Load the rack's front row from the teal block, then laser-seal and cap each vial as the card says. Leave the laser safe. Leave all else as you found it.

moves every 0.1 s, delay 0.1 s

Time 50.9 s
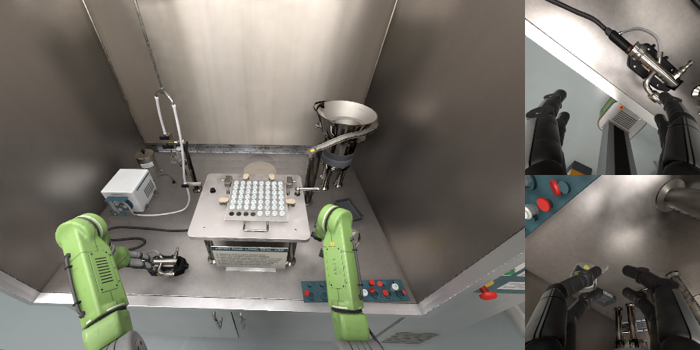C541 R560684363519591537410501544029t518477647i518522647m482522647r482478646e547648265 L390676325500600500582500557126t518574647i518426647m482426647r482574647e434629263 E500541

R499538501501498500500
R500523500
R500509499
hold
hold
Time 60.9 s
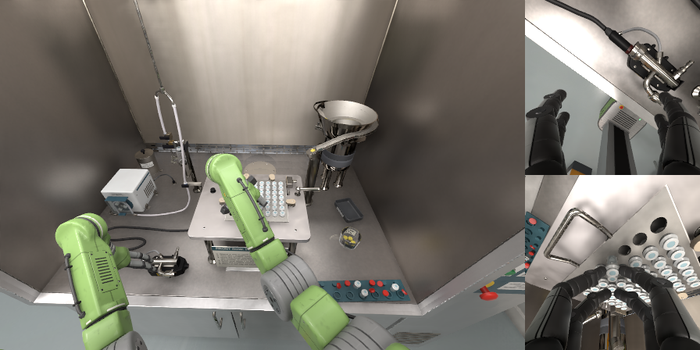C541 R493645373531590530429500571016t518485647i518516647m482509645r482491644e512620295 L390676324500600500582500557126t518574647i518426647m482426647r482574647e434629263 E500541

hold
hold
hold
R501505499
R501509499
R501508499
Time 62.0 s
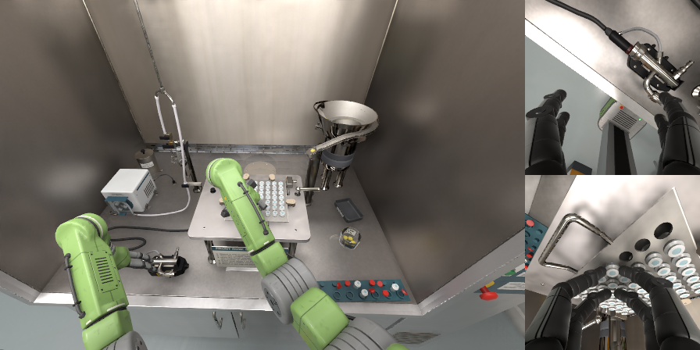C541 R493649373530590530429500571015t518485647i518516647m482509645r482491644e513621294 L390676324500600500582500557126t518574647i518426647m482426647r482574647e434629263 E500541

Rt500503499i500494498
R502500499t500501500i500498500
R502501499t500499500i500501500m500501500r500499500
Rt500499500i500502500m500502500r500498500
R501499499t500498499i500503500m500503500r500497500
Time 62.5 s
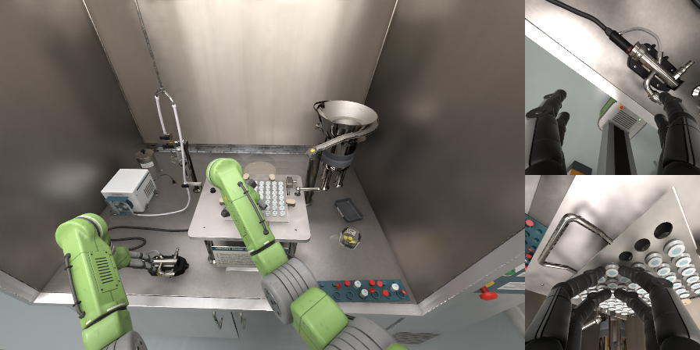C541 R493649373530590530429500571017t518483647i518516647m482510645r482490644e513622295 L390676325500600500582499557126t518574647i518426647m482426647r482574647e434629263 E500541

R501497499t500497500i500504500m500503500r500497500
R503493498t500494500i500507501m500507501r500493501
R515483492500498500500i500507500m500509501r500491501
R528477484500497500500i500503500m500508502r500492502
R540484477500496500500m500506501r500494501
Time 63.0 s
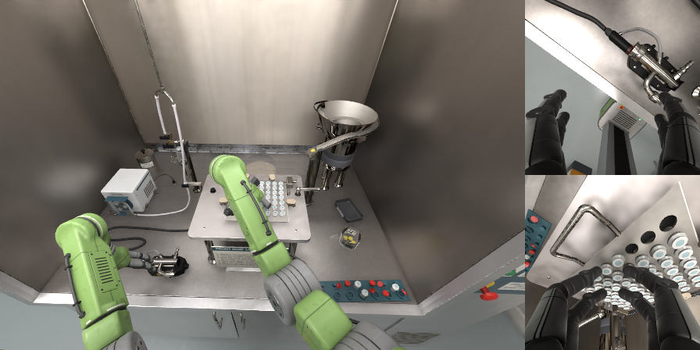C541 R499643370529590531428500569030t518477647i518524647m482519646r482481646e516622292 L390676324501600500582499557126t518574647i518426647m482426647r482574647e434629262 E500541

R547494474499495500500r500497501
R550499473499494500500
R549501474500495499500
R548504474499495499500r500499500
R549507475499494499500
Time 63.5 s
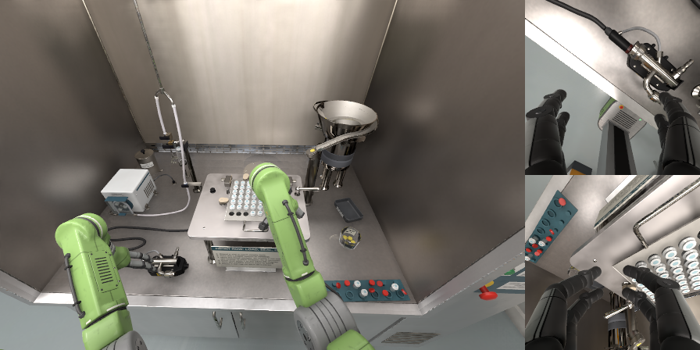C541 R523642356525591534420499560030t518477647i518523647m482522646r482478646e532630277 L390676325501600500582499557126t518574647i518426647m482426647r482574647e433629263 E500541

R549511476499494499500
R549514477499494499500
R548519478499494499500
R547523480500494499500
R545527482500494500500
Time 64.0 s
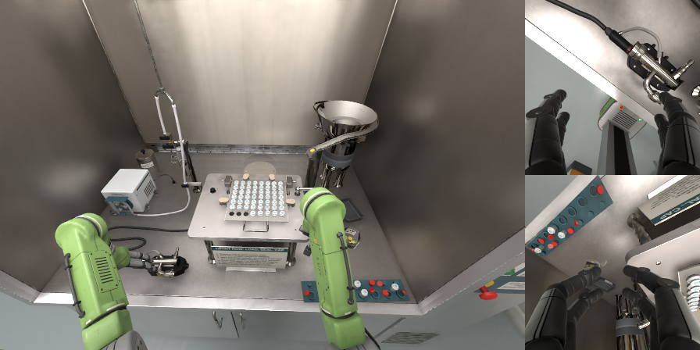C541 R549651345521590537413500550030t518477647i518523647m482522646r482477646e544642261 L390676325501600500582499557126t518574647i518426647m482426647r482574647e433629263 E500541

R542530483499493500500
R540533485500493499500
R539536486500494499500
R538537487500494500500
R537537488500494500500
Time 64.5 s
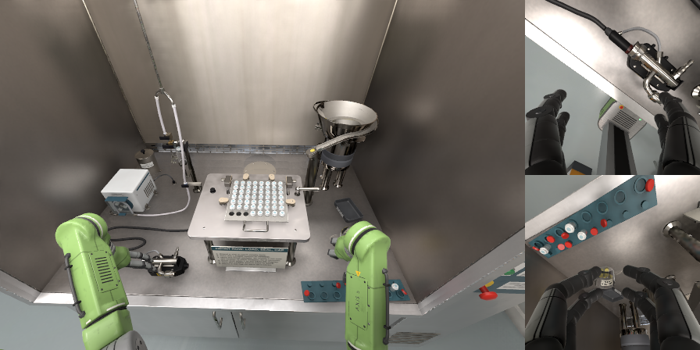C541 R570669337516591539408500538030t518477647i518523647m482522646r482477646e548650247 L390676325500600500582499557126t518574647i518426647m482426647r482574647e433629263 E500541

R536538489500494499500
R533538489500494499500
R524539492501496499500
R515537495501498499500
R507524497
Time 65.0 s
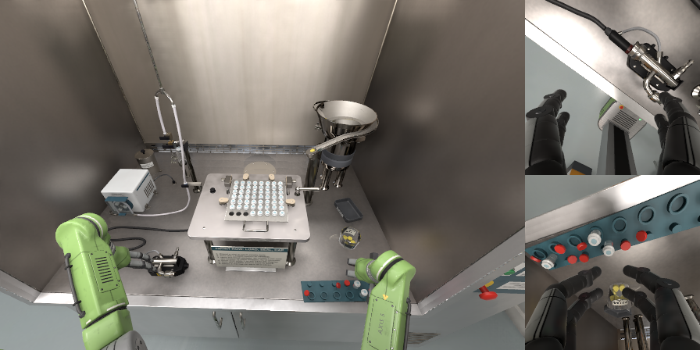C541 R585691333512591540404500530030t518477647i518523647m482522646r482477646e546653240 L390676325500600500582500557126t518574647i518426647m482426647r482574647e433629263 E500541

R502509498
R500501499
hold
Re500488500
Re500488500
Re500488500
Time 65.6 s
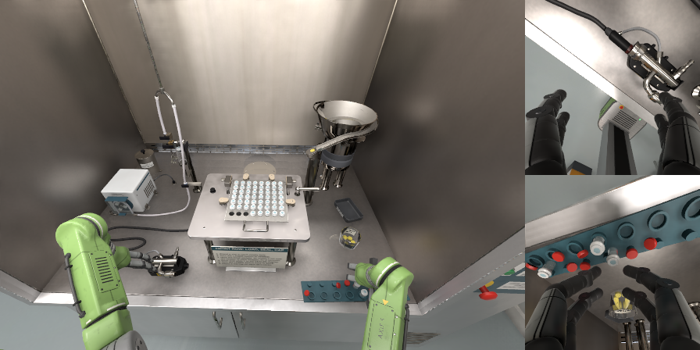C541 R585693332513591540405500530030t518477647i518523647m482522646r482477646e545653239 L390676325500600500582500557126t518574647i518426647m482426647r482574647e433629263 E500541

Re500488500
Re500488500
Re500488500
R500500500
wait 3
R499508499
R499516499500499501500
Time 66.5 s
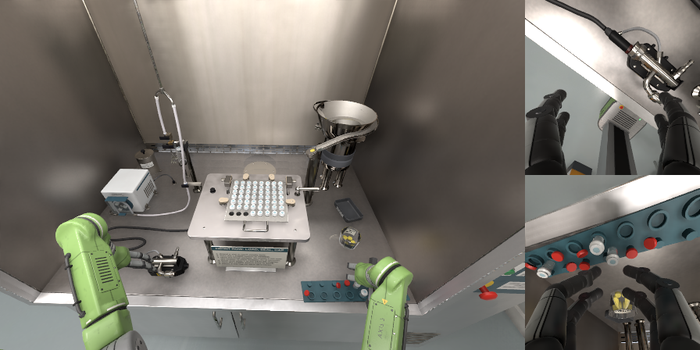C541 R585694333513591540405500530030t518477647i518523647m482522646r482477646e545653239 L390676325500600500582500557126t518574647i518426647m482426647r482574647e433629263 E500541

R500514499
R500508499
hold
hold
hold
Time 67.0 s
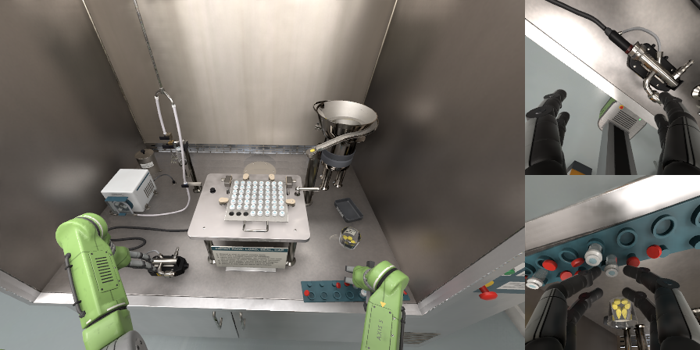C541 R585699333512591541404500529030t518477647i518523647m482522646r482477646e545654238 L390676325500600500582500557126t518574647i518426647m482426647r482574647e433629263 E500541

Rt501507499i500494500m500495500r500505500
Rt501512499i500488500m500489500r500511500
Rt500503499i500496499m500497499r500503499
Rt500504499i500494498m500495498r500506498
Rt500505499i500494498m500495499r500505499
Rt500506499r500505499
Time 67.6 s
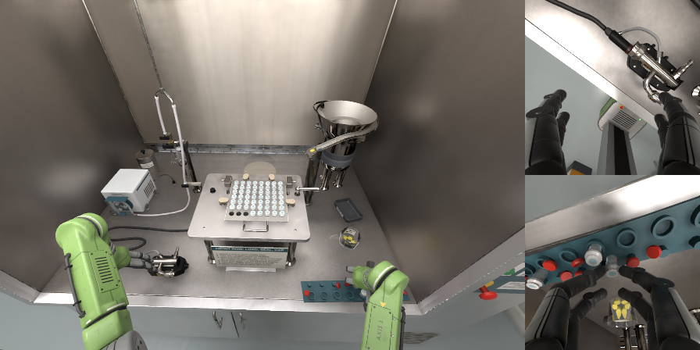C541 R585699333512591541404500529016t518484646i518516646m482514645r482486645e545654238 L390676325500600500582500557126t518574647i518426647m482426647r482574647e433629263 E500541

hold
Rt500503499i500494498
R501497499
R500492499
R498479500
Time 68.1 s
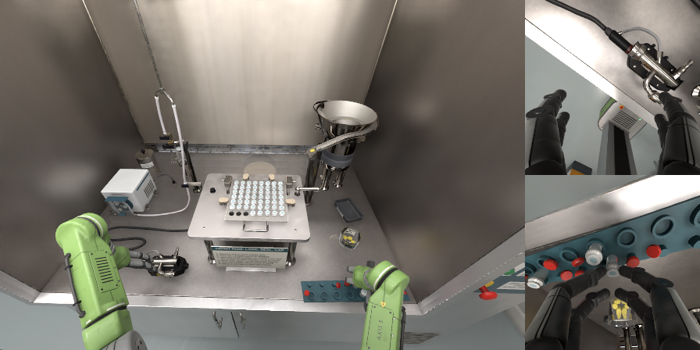C541 R585697332512591541404500529016t518485647i518516647m482510645r482489645e545654238 L390676325500600500582500557126t518574647i518426647m482426647r482574647e433629263 E500541

R494461501500501500500
R485453503500503500500
R472456506499504500500
R463461508499505500500
R460462509500506500500
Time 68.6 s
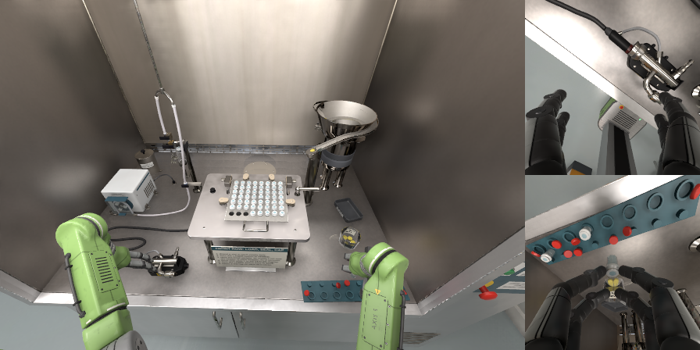C541 R574675335515591539406500534016t518485647i518516647m482510645r482489645e547652243 L390676325500600500582500557126t518574647i518426647m482426647r482574647e433629263 E500541

R461462509500506501500
R461462509500506501500
R460462509500506501500
R460462509500506501500
R459463510500506501500
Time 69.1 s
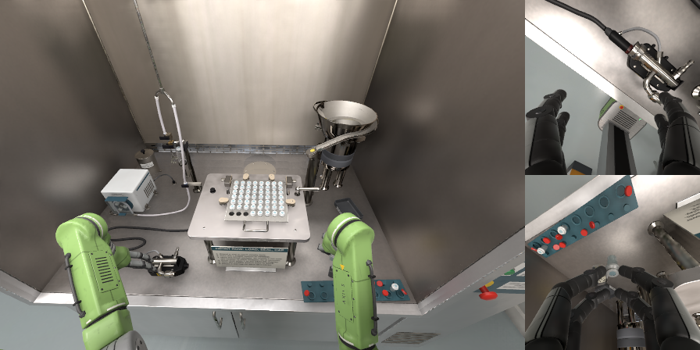C541 R555657340519591538410500544016t518485647i518516647m482510645r482489645e547647253 L390676325500600500582500557126t518574647i518426647m482426647r482574647e433629263 E500541

R458465512500506500500
R457468514500506500500
R456472515500506501500
R455476517500506501500
R454480520500506501500
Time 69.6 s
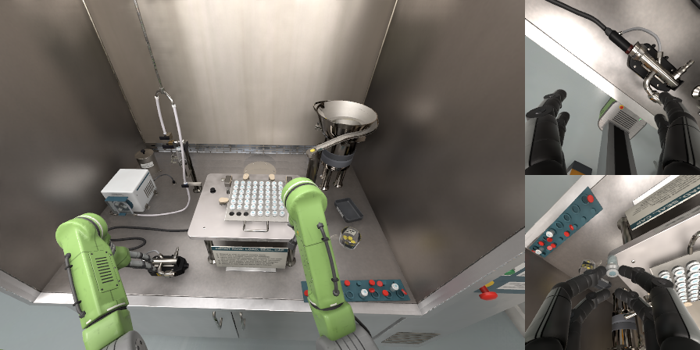C541 R529639349524591535417501556016t518485647i518516647m482510645r482489645e536630270 L390676325500600500582500557126t518574647i518426647m482426647r482574647e434629263 E500541

R453484522500506501500
R454489524501506501500
R454493526501505501500
R454496527501505501500
R455499527501505501500
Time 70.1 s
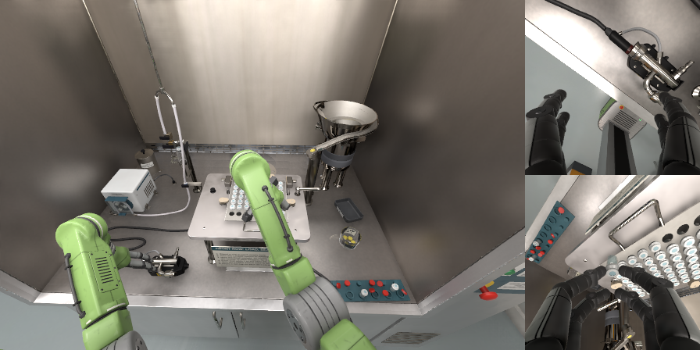C541 R503634363528591531424501565016t518485647i518516647m482510645r482489645e520617287 L390676325500600500582500557126t518574647i518426647m482426647r482574647e434629263 E500541

R455501527501505501500
R463508523501504501500
R476521515502502501500
R489524507
R498515502
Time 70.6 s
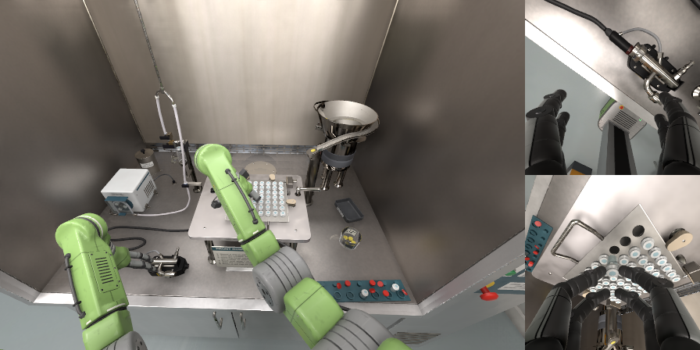C541 R486641373531591529429501571016t518485647i518516647m482510645r482489645e508615297 L390676324500600500582500557126t518574647i518426647m482426647r482574647e434629262 E500541

R502506499
R502503498500500501500
hold
hold
Re505484494
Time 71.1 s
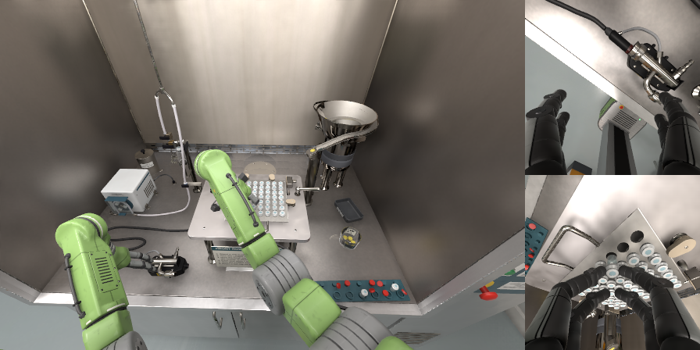C541 R486643374530591530429500571016t518485647i518516647m482510645r482489645e508616297 L390676324500600500582500557126t518574647i518426647m482426647r482574647e434629263 E500541

hold
hold
hold
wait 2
R502499498
hold
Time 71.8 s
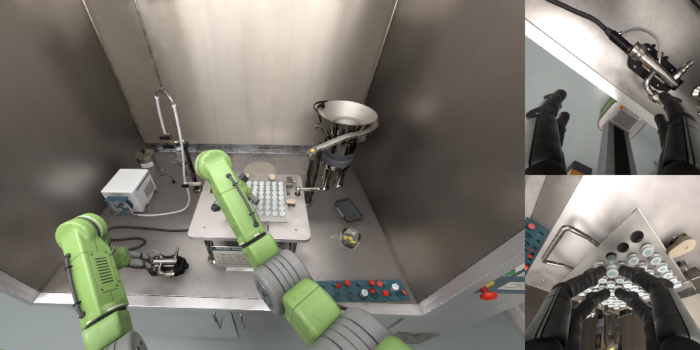C541 R486643373530591530429500570016t518485647i518516647m482510645r482489645e508617297 L390676324500600500582500557126t518574647i518426647m482426647r482574647e434629263 E500541

hold
Rt500504498
hold
hold
R502499499
R502500499
